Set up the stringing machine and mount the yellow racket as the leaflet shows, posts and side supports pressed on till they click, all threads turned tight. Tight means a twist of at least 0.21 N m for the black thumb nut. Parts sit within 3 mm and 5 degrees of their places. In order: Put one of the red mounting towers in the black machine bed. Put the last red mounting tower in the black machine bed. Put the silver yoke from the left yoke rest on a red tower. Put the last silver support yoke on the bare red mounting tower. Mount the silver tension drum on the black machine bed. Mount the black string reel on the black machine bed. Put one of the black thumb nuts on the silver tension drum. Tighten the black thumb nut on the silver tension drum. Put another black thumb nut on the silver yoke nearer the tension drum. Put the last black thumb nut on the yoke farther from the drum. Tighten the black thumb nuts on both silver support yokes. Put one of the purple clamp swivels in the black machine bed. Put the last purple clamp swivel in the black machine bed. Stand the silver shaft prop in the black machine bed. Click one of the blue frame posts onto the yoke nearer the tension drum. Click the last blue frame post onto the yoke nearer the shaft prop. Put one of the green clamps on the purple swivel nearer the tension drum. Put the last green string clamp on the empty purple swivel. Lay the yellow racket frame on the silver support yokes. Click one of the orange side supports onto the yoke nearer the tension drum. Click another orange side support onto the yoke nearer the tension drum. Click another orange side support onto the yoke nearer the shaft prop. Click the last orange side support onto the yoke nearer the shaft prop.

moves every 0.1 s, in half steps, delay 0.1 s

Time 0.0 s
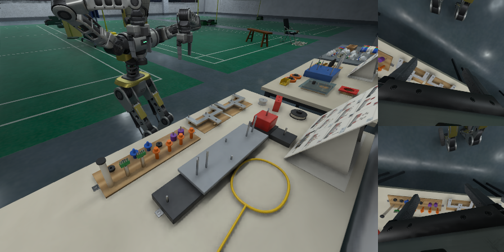C536 R441556478500600500547500588110e370507465 L494570524500600500547500588110e510531593

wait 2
R498500496500502500500
R494498492500506498500
R489498489502512498500
R487498483502516496500e478512499
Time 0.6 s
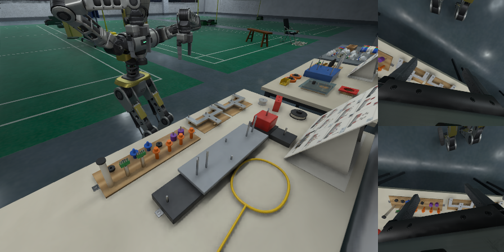C536 R440556477501600500550499587110e369507465 L494570524500600500547500588110e510531593

R485498479502518496500e472514499
R481500477504520494500e470522498
R479502475506524494500e466528496
R477504475508526494500e466532494
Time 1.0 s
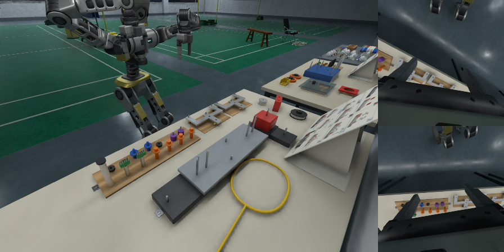C536 R436556472505600503562495578110e363511464 L494570524500600500547500588110e510531593

R475506473508528494500e466538494
R475510475510530493500e468544492
R477512477512530495500
R481516481512528495500
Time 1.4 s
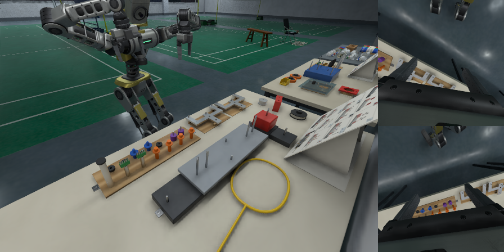C536 R430558466512599509579485559110e354523462 L494570524500600500547500588110e510531593

R485522485514528495500
R489524489516526497500e487560483
R494526492516522499500e497564478
R502528498516520499500e501560480
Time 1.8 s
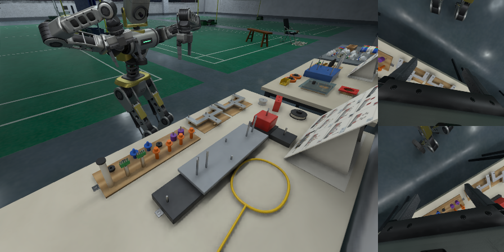C536 R428562464517597517588477542110e351532460 L494570524500600500547500588110e510531593

R508526504514518501500e509554479
R512526507512516503500e523556475
R519524511512512505500e533552472
R525520515508510506500e539540472
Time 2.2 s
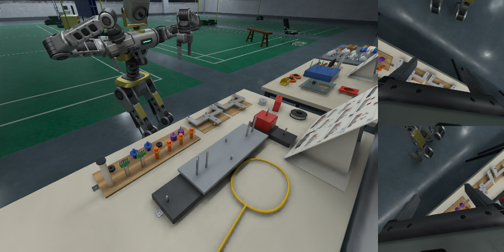C536 R430569465519595526593474526110e355548453 L494570524500600500547500588110e510531593

R527518517506508508500
R529514518502506508500e547528477
R529510518498506508500e549516479 Le500500500
R529506518497504510500e551506481 Le500502502
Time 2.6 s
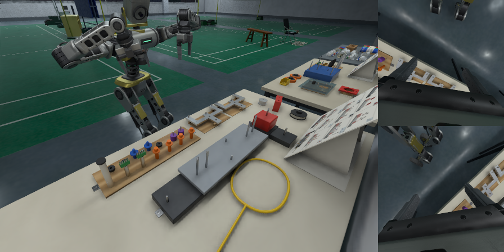C536 R437572469515595527596480520110e365554448 L494570524500600500547500588110e510531593

R529502518493504510500e555500485
R527500517491504511500e549490487 Le500500500
R523498515488504509500e548484491
R521494513486504507500e542480494
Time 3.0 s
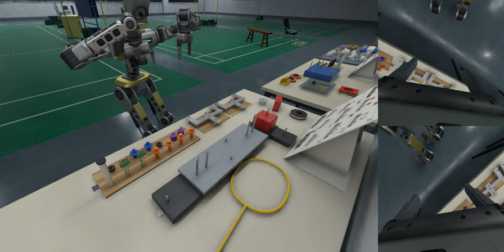C536 R443572472508598520598489518110e377552445 L494571524500600500547500588110e510531593

R517494511486504507500e538478496
R514494507486504507500e534482496
R512494505486504507500e532480498
R510494503486504505500e528478501
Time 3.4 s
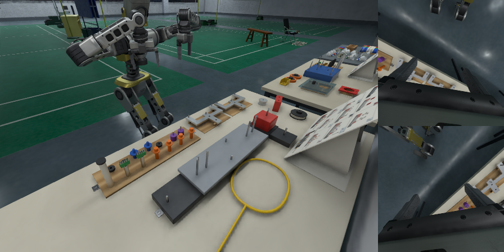C536 R446571474503599510599495516110e383549444 L494570524500600500547500588110e510531593

R508494504488504503500e520482501
R506496502490504503500e512482501
R504496500492504502500
R504496500
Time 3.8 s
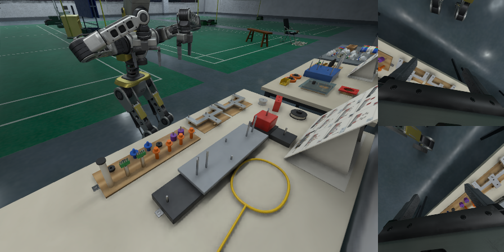C536 R447570475501600501599499513110e388544444 L494570524500600500547500588110e510531593

R502498500498500500500
hold
hold
R500504502 L500504500
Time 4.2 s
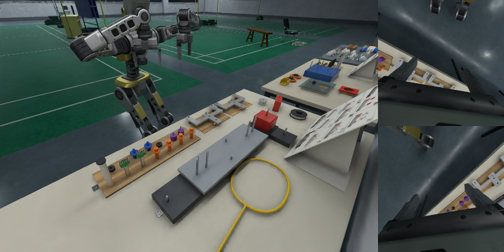C536 R448570475500600500599500513110e389544444 L494570524500600500547500588110e510531593

R500516500e498512500 L500516500e500514500
R500530500e500528500 L500530500e500530500
R500538500e500538500 L500538500e500538500
R500538500e500538500 L500538500e500538500
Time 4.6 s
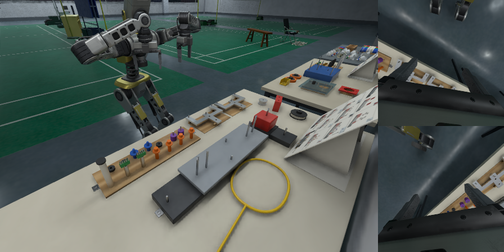C536 R448576475500600500599500513110e389549444 L494576524500600500547500588110e510537593

R500528500e500530500 L500528500e498530500
hold
hold
hold
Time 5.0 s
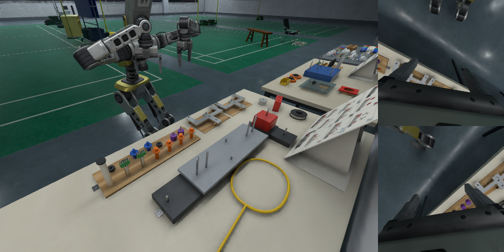C536 R448579475500600500599500513110e389553444 L494580524500600500547500588110e510541593

hold
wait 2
B501500497
B501500491
B502500486
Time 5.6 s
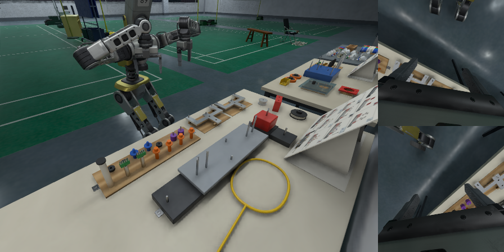C536 R447579475500600500599500512110e387553445 L494580523500600500548500588110e510540591

B503500480
B504500475
B505500470
R498500500 B506500465
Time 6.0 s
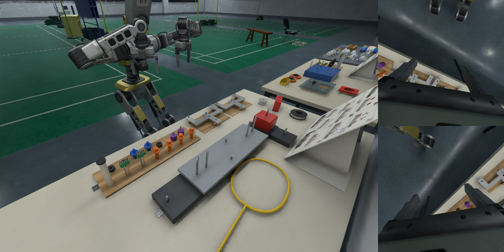C536 R443579472500600500600500506110e382553445 L492580518500600500552500585110e512540586

B507500459
B507499454
B508499450
R498500498 L498500498 B509500446
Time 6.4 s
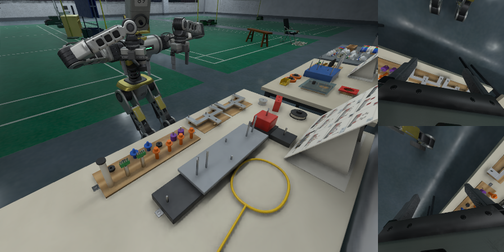C536 R430579466500600500600500492110e364553449 L486580504500600500564500577110e516540566

B510500442
B510499438
B510499434
R498502500500502500500 B511499430
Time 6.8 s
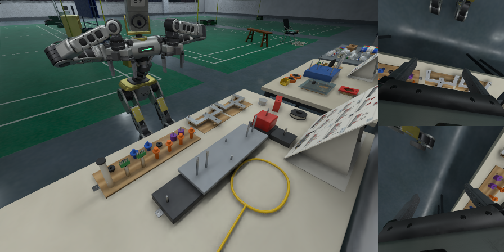C536 R416579461500600500597500476110e350553454 L477580490500600500575500566110e517540549

B512499428
B512499425
R500500500 B512500423
B512500421
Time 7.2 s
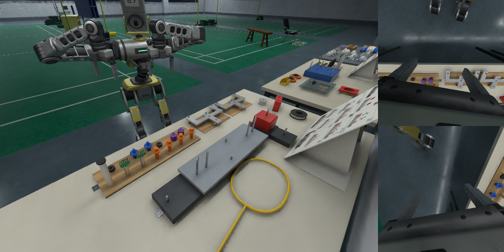C536 R392579459500600500588500452110e324553471 L459580471500600500590500544110e511540515

L500500500 B513499420
B514499418
B514499417
B513499416
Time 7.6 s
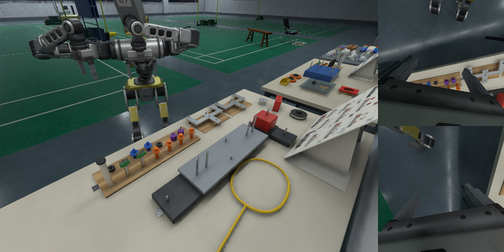C536 R369579463500600500573500431110e306553492 L437580458500600500598500520110e497540487

B513499417
B513499417
B513499417
B513499418
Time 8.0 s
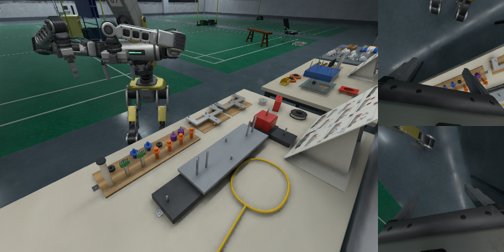C536 R349579471500600500555500417110e296553511 L414580451500600500600500498110e483540468

B513499420
B513499422
B513499424
B512499426
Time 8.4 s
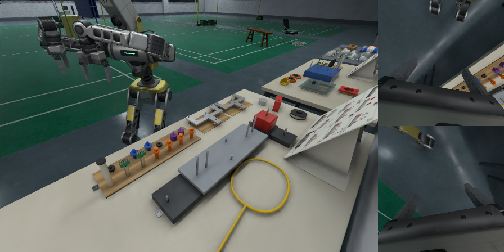C536 R330579485500600500533500405110e288553537 L388580450500600500596500473110e459540449

B511499429
B511499432
B510499435
B510500439
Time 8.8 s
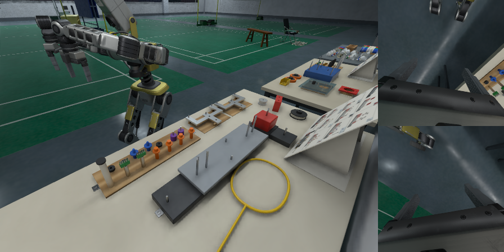C536 R317579502500600500511500401110e287553561 L366580454500600500588500452110e434540438

B509500443
B509500447
R500500498 B508499452
B507499457
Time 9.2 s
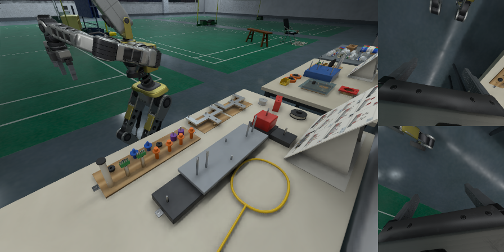C536 R309579518500600500491500400110e292553584 L347580462500600500577500436110e409540432

B506500461
L502500500 B505500466
L502500498 B504500472
B504500477
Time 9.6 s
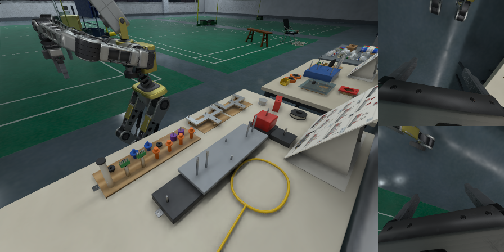C536 R305579527500600500480500402110e295553593 L338580468500600500569500428110e398540432

B503500482
R500500498 B502500488
R500500498500498500500 B501500494
B502500500
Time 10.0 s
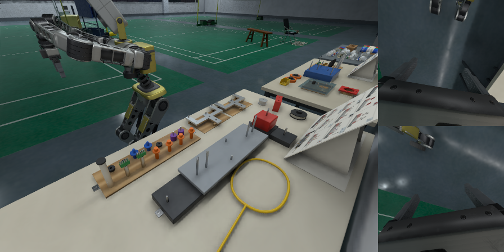C536 R304579533500600500475500403110e297553599 L333580471500600500565500424110e391540431

B506500507
R500500500 B512500515
L500502498 B519501524
R500500498 B525501532
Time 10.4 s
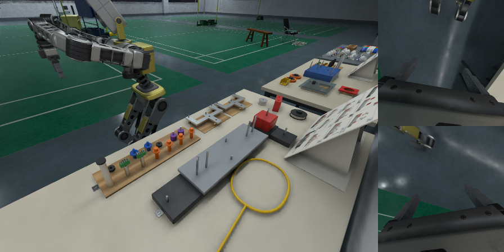C536 R301579527500600500479500402110e291553590 L332580466500600500567500426110e392540427

B531501539
L500500498 B537501546
B543502553
B547503560
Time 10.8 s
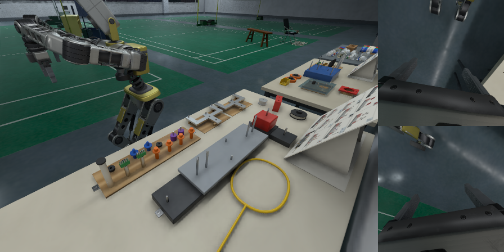C536 R294579506500600500489500401110e278553571 L331580450500600500575500434110e395540418

R500500496 B551503565
L502500498 B555503569
B558504573
B560505577
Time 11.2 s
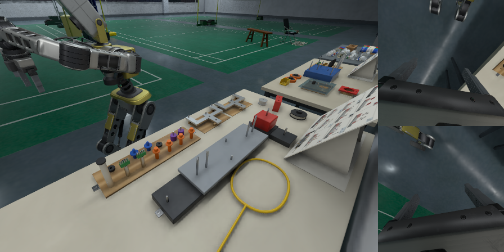C536 R286579467500600500509500400110e258553527 L334580419500600500587500450110e403540401

B562505579
B563504579
B563504579
B562505579
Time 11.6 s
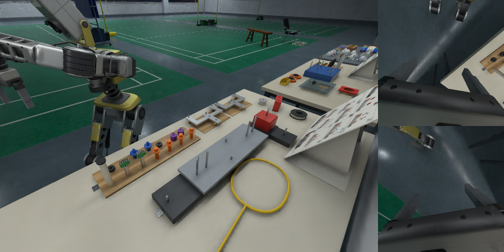C536 R288579418500600500533500406110e246553470 L346580383500600500596500473110e417540382

B561505578
B559504576
B557504573
B554504568
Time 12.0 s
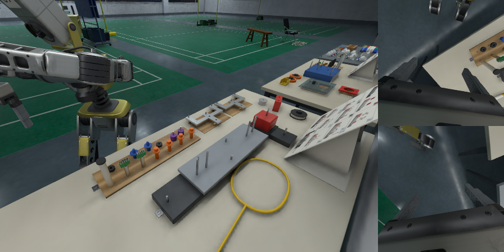C536 R303579367500600500557500418110e250553398 L369580349500600500600500499110e439541366

B550503563
R500500502 B546502558
B541502552
B535501545
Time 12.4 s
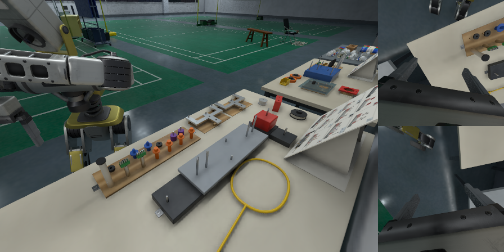C536 R320579337500600500571500429110e260553365 L388580330500600500599500517110e452541360

B529501537
B523501529
L498500500 B517500522
R498500502 B511500514
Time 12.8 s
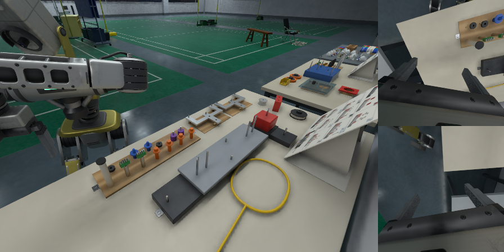C536 R335579318500600500578500438110e272553339 L403580319500600500596500528110e463541357

R496500502 L496500502 B504500506
B500500505
B499500513
B500500524
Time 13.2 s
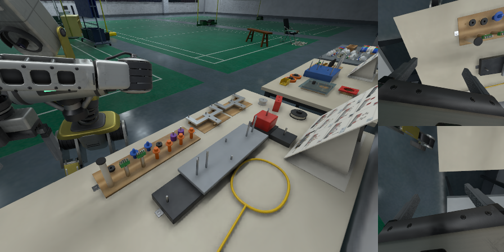C536 R338579315500600500580500440110e275553334 L406580318500600500595500531110e465541357

L504500498 B501500534
R502500500 B501500542
B500500550
B500500558
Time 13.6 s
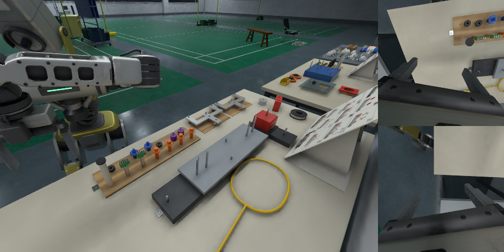C536 R351579311500600500587500450110e287553320 L417580322500600500591500542110e472541370

L500500502 B500500564
R502500500 B500500569
B500500573
B500500576
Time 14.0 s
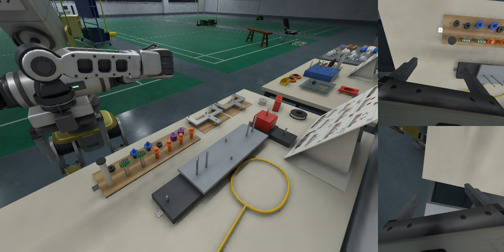C536 R369579308500600500594500466110e303553307 L433580331500600500582500557110e478541385

B500500577
B500500578
B500500577
B500500575
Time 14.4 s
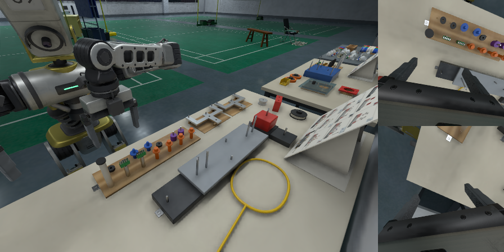C536 R395579309500600500599500490110e330553293 L451580346500600500566500575110e482541410

B500500572
B500500567
B500500561
B500500555
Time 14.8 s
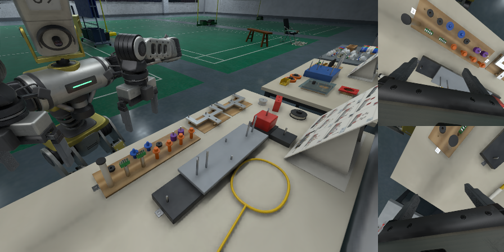C536 R420579317500600500599500515110e365553285 L466580367500600500545500589110e479541438

B500500548
B500500539
B500500529
R498500498 B500500520
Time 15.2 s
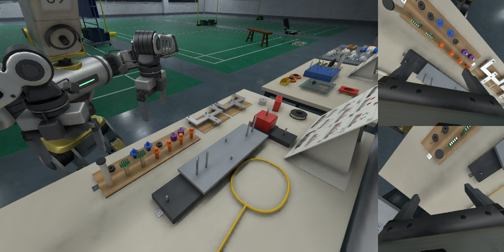C536 R433579324500600500596500528110e381553284 L471580380500600500532500595110e476541451

L500500498 B500500511
hold
hold
hold
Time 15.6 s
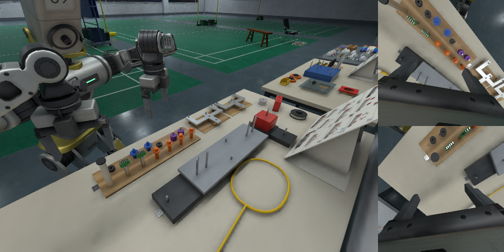C536 R436579325500600500595500531110e383553284 L472580382500600500530500595110e475541453

hold
R503510472504520502460
R505520442510540501460
R508526423514554501461
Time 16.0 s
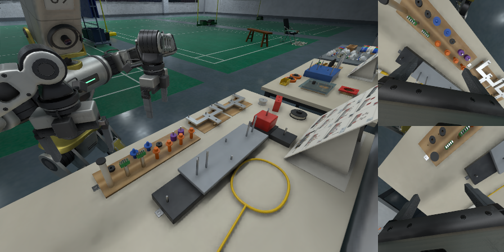C536 R436581321500600502598500521083e379555284 L472580382500600500530500595110e475541453

R509528413514562501500
R511530409514564499500
R511532407514564495500
R513530407514564493500
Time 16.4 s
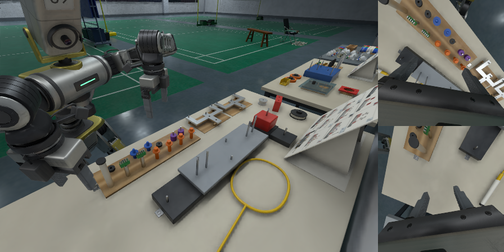C536 R438586304502599512598500480059e371559283 L472580382500600500530500595110e475541453

R515530407514564493500
R515530407512564491500
R515530405511564489500
R515530405509566487500
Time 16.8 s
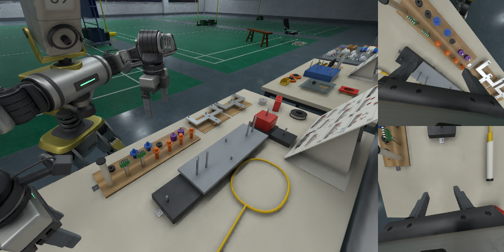C536 R441593283515597519577500436059e364562283 L472580382500600500530500595110e475541453

R517530403507566486500
R517528401505564486500
R517528401505564486500
R517528401503564484500
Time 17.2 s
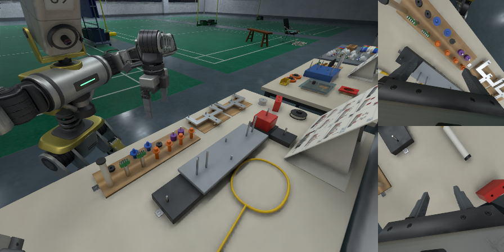C536 R444601259535593512530501405059e361563284 L472580382500600500530500595110e475541453

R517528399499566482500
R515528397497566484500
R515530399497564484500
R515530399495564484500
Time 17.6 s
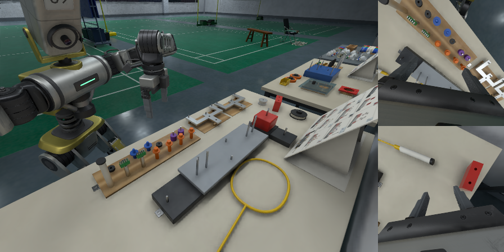C536 R446607239546589494486500401059e362564283 L472580382500600500530500595110e475541453

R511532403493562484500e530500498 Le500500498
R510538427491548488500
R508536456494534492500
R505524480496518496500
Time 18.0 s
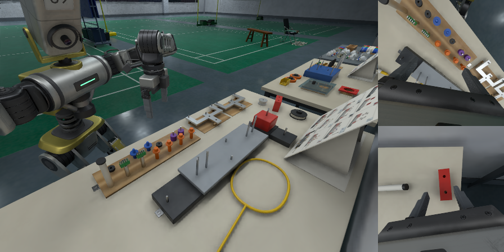C536 R448614219546583470445500416059e368565283 L472580382500600500530500595110e475541453

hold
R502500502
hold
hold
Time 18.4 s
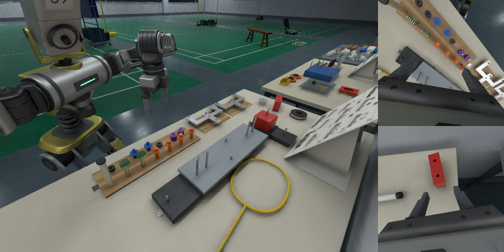C536 R448617216545582465439500421059e370566283 L472580382500600500530500595110e475541453

hold
R523494485496500492500
R546488467489498483500
R562488459485498479500
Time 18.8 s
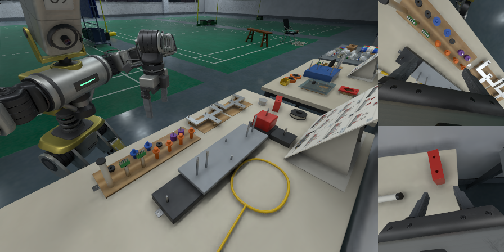C536 R450617214547580463439500421059e371566283 L472580382500600500530500595110e475541453

R566488454483498477500
R554500463485498481500
R533514476489500487500
R515512487494500492500
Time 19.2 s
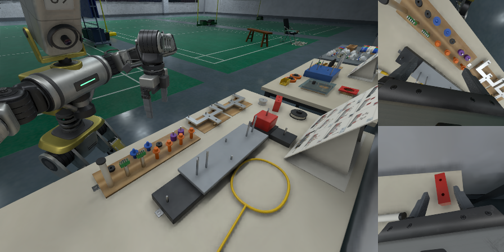C536 R464616205560566456440501420059e385571284 L472580382500600500530500595110e475541453

hold
hold
hold
R500532500500502500500
